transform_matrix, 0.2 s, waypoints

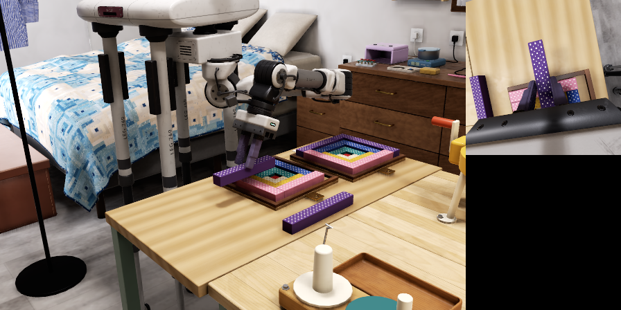R 579 -288 951, -5 -42 -90, -99 14 -1, 29. Camera 1337 -1129 1391, -64 68 -35, 74 68 -4
matrix: -0.129 -0.990 -0.049 0.579 -0.895 0.137 -0.424 -0.288 0.426 -0.011 -0.905 0.951; gripper: 0.029

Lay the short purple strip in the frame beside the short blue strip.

matrix: -0.117 -0.992 -0.053 0.543 -0.896 0.129 -0.426 -0.243 0.429 -0.002 -0.903 0.948; gripper: 0.000
